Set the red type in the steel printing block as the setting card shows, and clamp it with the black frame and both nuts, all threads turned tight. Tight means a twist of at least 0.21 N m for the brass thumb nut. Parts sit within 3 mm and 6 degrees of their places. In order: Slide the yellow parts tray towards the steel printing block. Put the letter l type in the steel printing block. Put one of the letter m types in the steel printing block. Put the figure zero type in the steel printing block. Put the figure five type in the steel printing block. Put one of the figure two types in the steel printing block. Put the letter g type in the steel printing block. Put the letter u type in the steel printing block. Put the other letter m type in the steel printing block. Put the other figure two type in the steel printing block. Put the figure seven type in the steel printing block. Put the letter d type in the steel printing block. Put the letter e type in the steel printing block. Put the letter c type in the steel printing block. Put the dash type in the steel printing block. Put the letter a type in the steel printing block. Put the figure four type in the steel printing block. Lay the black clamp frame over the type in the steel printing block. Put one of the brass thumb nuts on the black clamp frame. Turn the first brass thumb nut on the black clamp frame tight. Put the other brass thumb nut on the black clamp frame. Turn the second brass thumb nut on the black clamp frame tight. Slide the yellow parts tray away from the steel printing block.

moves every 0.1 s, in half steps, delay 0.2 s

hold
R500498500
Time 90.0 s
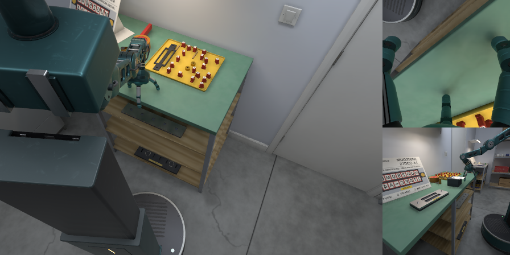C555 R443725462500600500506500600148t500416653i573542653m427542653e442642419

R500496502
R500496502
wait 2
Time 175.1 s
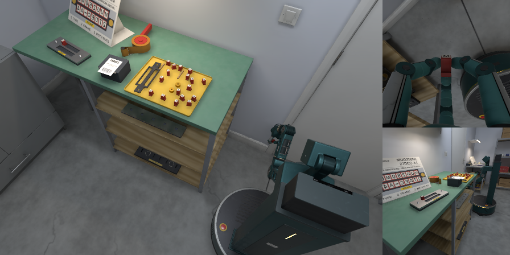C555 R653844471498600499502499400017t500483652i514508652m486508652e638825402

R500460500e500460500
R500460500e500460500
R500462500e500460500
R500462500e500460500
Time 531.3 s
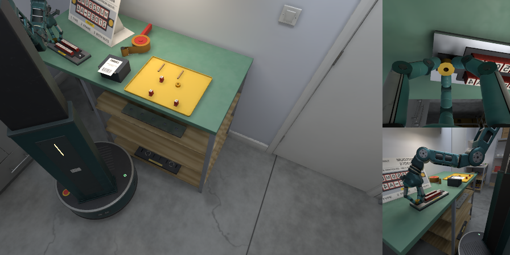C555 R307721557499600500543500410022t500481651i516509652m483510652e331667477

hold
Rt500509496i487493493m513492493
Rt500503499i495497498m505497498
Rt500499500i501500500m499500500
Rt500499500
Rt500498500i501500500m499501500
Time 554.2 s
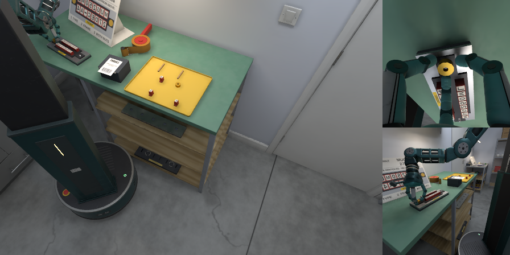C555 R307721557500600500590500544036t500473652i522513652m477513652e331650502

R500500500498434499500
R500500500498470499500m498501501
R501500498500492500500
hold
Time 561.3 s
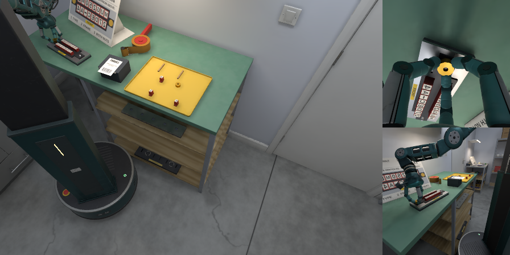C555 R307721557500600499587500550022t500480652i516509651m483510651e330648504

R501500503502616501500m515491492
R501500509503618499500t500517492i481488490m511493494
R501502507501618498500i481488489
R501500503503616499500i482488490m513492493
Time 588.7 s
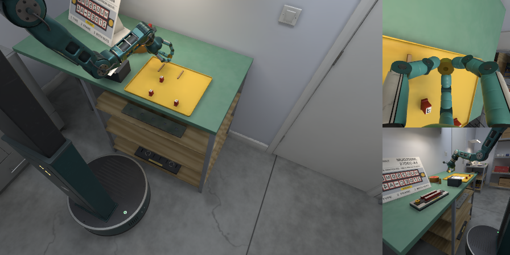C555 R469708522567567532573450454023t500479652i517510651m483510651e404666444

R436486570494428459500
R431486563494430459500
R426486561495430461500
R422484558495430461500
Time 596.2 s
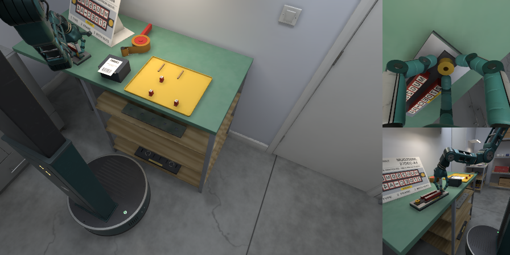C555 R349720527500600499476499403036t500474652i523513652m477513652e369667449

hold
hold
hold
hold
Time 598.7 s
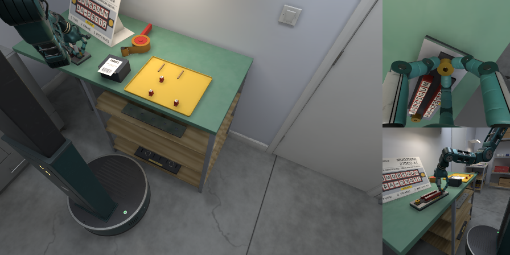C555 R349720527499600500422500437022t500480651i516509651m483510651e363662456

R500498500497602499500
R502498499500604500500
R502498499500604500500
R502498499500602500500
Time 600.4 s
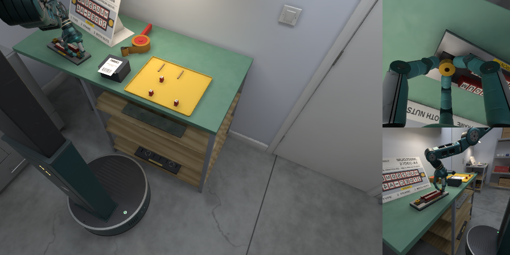C555 R349720527500600499422501562030t500477651i520511652m480512652e357639480

Ri501501500m499501500
R500500500501494502500t500498501i502501501m498501501
R498500501501458502500i502501501
R498500501500418500500t500498501i502501501
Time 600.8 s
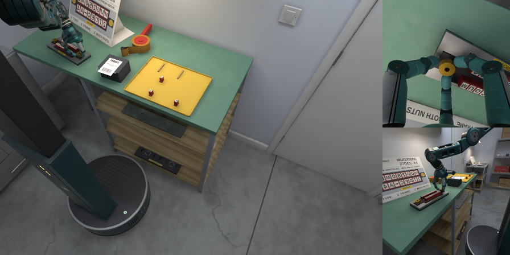C555 R349720527499600500418500557033t500475652i521512651m478513652e357640480

R500500500502400499500t500498500
R501500497502396499500
R501500497500396500500
R501500497500398500500
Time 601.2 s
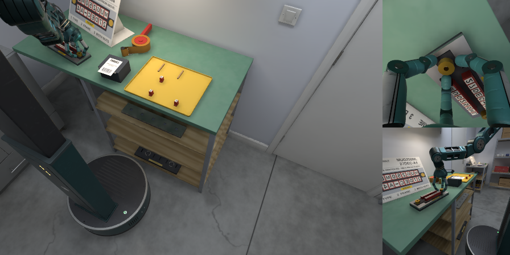C555 R349720527499600500400499495036t500473652i522513652m478513652e359653467

R500502500500398500500
R500502500500398500500
R502500499503398501500m499501500
R501500497503396501500
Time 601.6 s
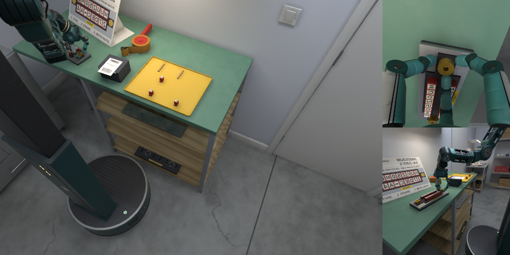C555 R349720527500600499433499426036t500473652i522513652m478513652e364663455

R501500497500396500500
R502500499500404500500
R501500502503442501500
R501500502503480501500
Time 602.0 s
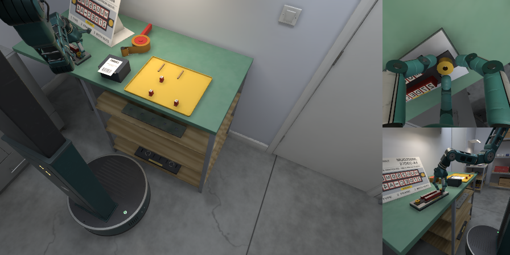C555 R349720527500600499503499400037t500473652i522513652m477513652e371667447

hold
hold
Rt500502500i498499500m502499500
Rt500504500i496498500m504498500
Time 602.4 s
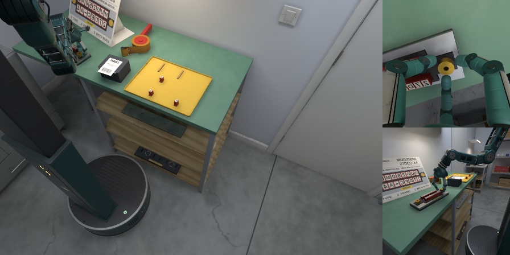C555 R349720527500600501512501401037t500473652i522513652m477513652e371668447

Rt500504500
Rt500504500i496498500m504498500
Rt500504500i496498500m504498500
Rt500502500i499500500m501499500
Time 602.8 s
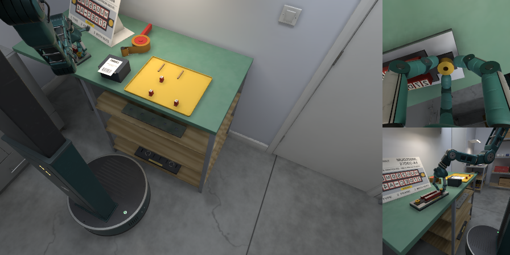C555 R349720527500600500512500401028t500478652i519511652m481511652e371668447

R500500500t500505498i494496497m506497497
Rt500510495i487492493m513493493
R500500500498508501500t500514493i482490489m517490490
R500500500498544501500i483490490
R499500498500582500500
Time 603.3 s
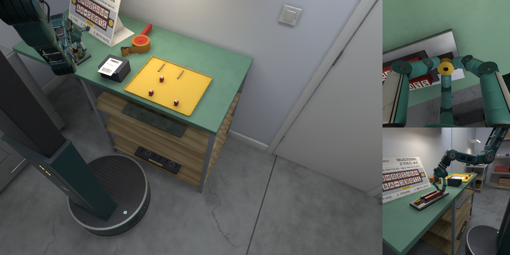C555 R349720527500600499505499400022t500480651i516509651m483510651e371667447

R499498498499600498500i484491491
R500500500499602498500
R500500500500604500500
R500498500500604500500
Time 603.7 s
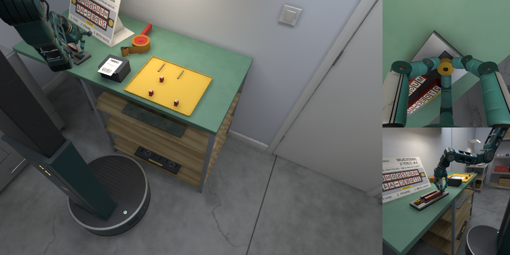C555 R349720527500600499444499417022t500480651i516509651m483510651e366664452

R500498500499602498500
R500500500499602498500
R500500500500604500500
R502498499498604501500
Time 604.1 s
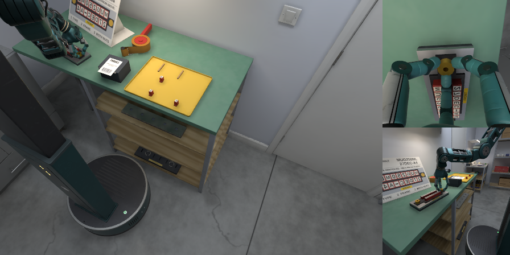C555 R349720527500600500400500491022t500480651i516509651m483510651e359656464

R502498499498602501500
R502500499497596499500
R502498499499560498500
R504498498500520500500
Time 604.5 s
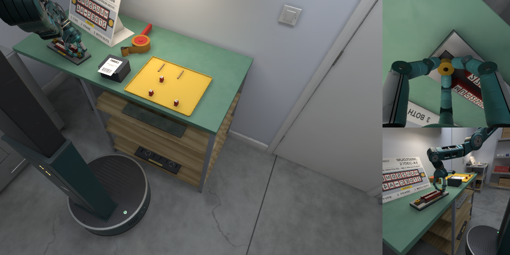C555 R349720527500600500419500559022t500480651i516509651m483510651e357641479

hold
hold
Rt500506497i492495496m508495496
Rt500499500i499500500m501500500
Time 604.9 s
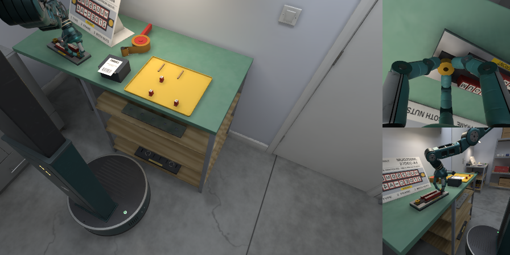C555 R349720527500600500422500562023t500480651i517510651m483510651e357639480

Ri501500500m499500500
Rt500499500i501501500m499501500
Rt500498500m499501500
Rt500497500i502501499m498501499
R500500500500500500500
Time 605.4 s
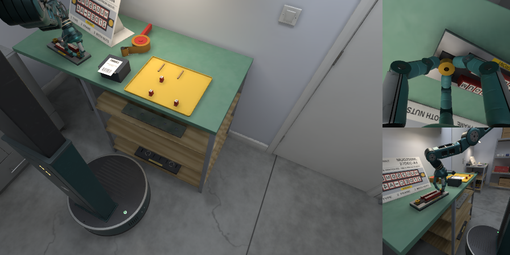C555 R349720527500600500422500562028t500478651i519511652m480511652e357639480

hold
R498500501500476500500t500499500i502501500m499501500
R498500501501434502500t500498501i502501501m498501501
R499502498501406502500i502501501
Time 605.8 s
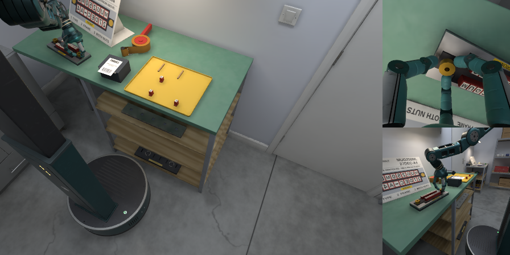C555 R349720527500600499414500550032t500476651i521512651m479512651e357641479

R501500497502398499500t500498501i502501501
R499500498502398499500m499501501
R500500500500398500500
R500502500500396500500
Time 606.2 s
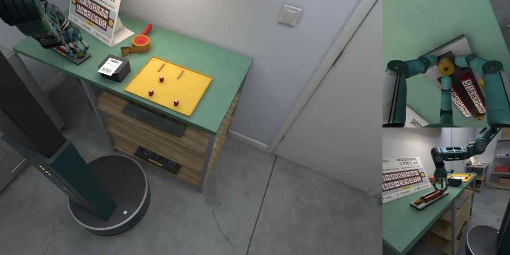C555 R349720527499600500401499486035t500474653i522513652m478513652e359655465

R502502499502398499500
R501500497502398499500
R500502496500396500500
R501500497501398502500
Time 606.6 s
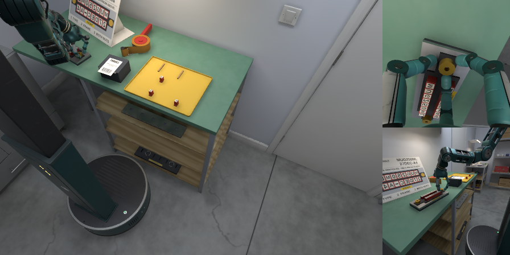C555 R349720527500600499440500420036t500474653i523513652m478513652e365664453

R502500499501398502500
R501500502501420502500
R501500502501462502500
hold
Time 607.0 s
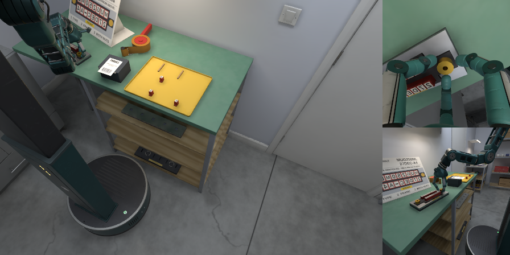C555 R349720527500600500511500401036t500474653i523513652m477513652e371667447

R502502499500500500500
hold
Rt500505500i496498500m504497500
R500500500
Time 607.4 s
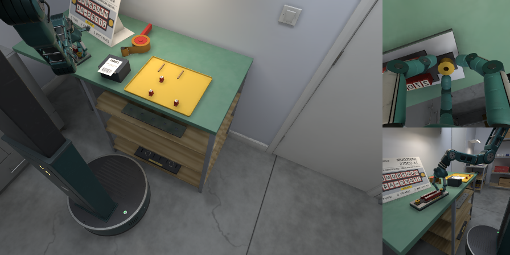C555 R349720527500600500512500401036t500474653i523513652m477513653e372668447

Rt500505500i496498500m505497500
Rt500504500i496498500m504498500
Rt500503499i497498499m504498499
Rt500507496i492495496m509495495
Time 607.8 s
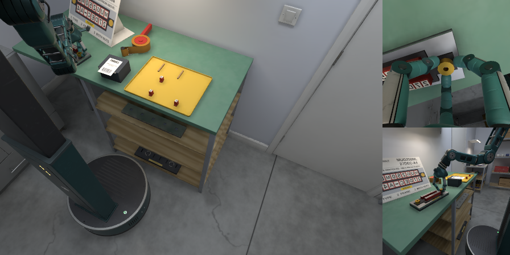C555 R349720527500600500512500401026t500479653i518511652m482511653e371667447

Rt500510495i489493494m512493493
hold
R502498499500524500500t500510496i489493494m512493494
R501498497500566500500i488493494
R499500498499594498500t500511495m513492493
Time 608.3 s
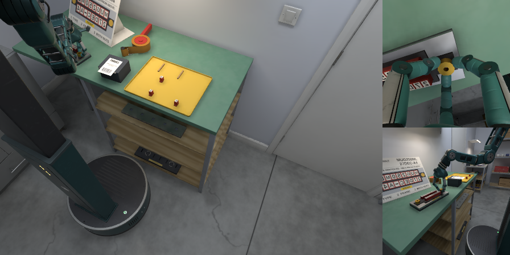C555 R349720527499600500509500400023t500480652i517510651m483510652e371667447

R500500500499602498500i488493493m514492492
R500498500499602498500t500513494i486492492m516491491
R499498498500602500500t500514493i485491491m517490490
R500498500500604500500t500514494
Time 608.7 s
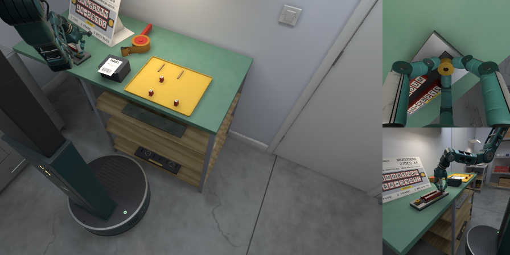C555 R349720527499600500444499417022t500480652i516509651m483510652e365663453

R500498500499604498500i485491492
R500498500499602498500
R500498500498602501500
R500498500498604501500
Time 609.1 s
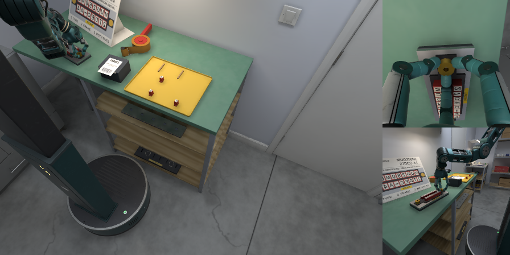C555 R349720527500600500402500481022t500481652i516509651m483510651e359654466

R500498500500604500500
R502498499500580500500
R501498497498538501500
hold
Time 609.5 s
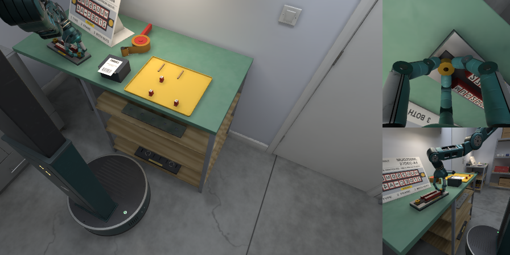C555 R349720527500600500416500555022t500481652i516509651m483510651e357641479

hold
Rt500510496i488493494m513492494
Rt500503499i496497498m504497498
Rt500499500i501500500m499500500
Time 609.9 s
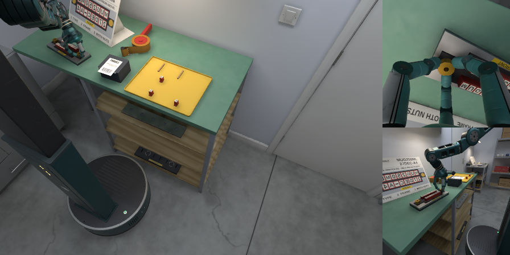C555 R349720527500600500422500562024t500480652i517510652m482510652e357639480

Rt500499500
Rt500498500i501501500m499500500
Rt500498500i502501500m499501500
Rt500496500i503502500m498501499
Rm498501499
hold
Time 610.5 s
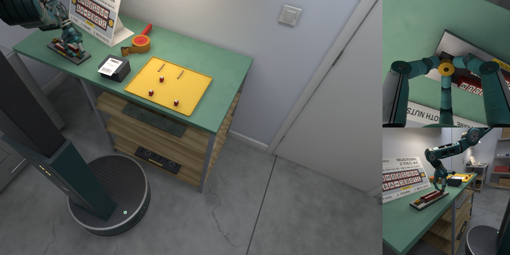C555 R349720527499600500422500562030t500477652i520511652m480512652e357640480

Rt500499500
R501500502500492500500t500499500i501501501m499501501
R501500502500456500500t500499500i502501501
R498500501500418500500t500499500
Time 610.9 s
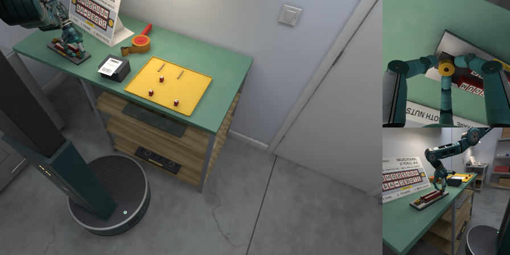C555 R349720527499600500421500561033t500475652i521512652m479512652e357640480

R499500498502402499500m499500500
R501500497502398499500
R501500497500396500500
R499500498500396500500
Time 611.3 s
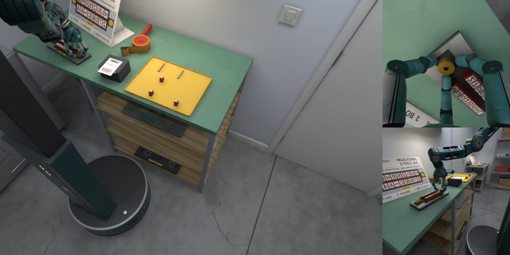C555 R349720527499600500400499506036t500474652i523513653m477513652e358653467

R500502500502396499500
R502502499503398501500
R501502497501398502500
R499500498500398500500
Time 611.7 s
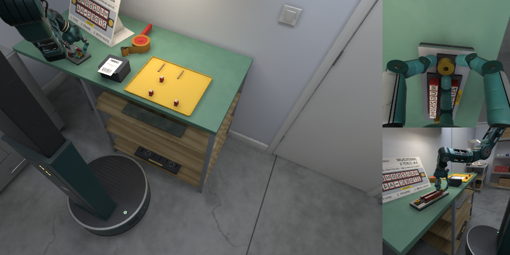C555 R349720527500600500433500426036t500474652i523513653m478513652e364663454

R502500499500398500500
R502500499501404502500
R501500502503440501500
hold
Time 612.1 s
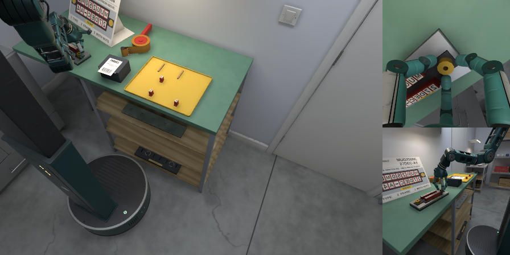C555 R349720527500600499494499400036t500474652i523513653m477513652e371667447

hold
hold
Rt500505500i495497500m504498500
hold
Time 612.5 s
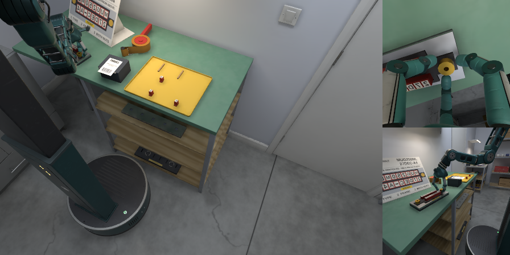C555 R349720527500600501512501401036t500474652i523513653m477513652e371668447

Rt500505500i495497500m504498500
Rt500504500i496498500m504498500
Rt500502499i496498498m503498499
Rt500507497i490494495m509495496
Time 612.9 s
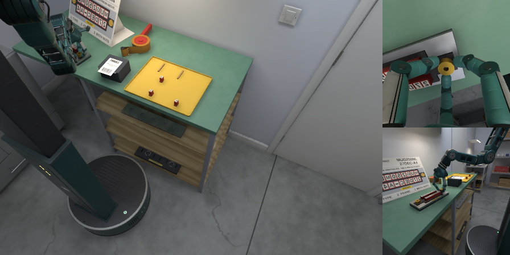C555 R349720527500600500511500401026t500479653i518510653m481511652e371668447

Rt500511494i485491491m514492492
Rt500512494i484491491m515492492
R499500498498522501500t500512494i484491491
R499500498498564501500
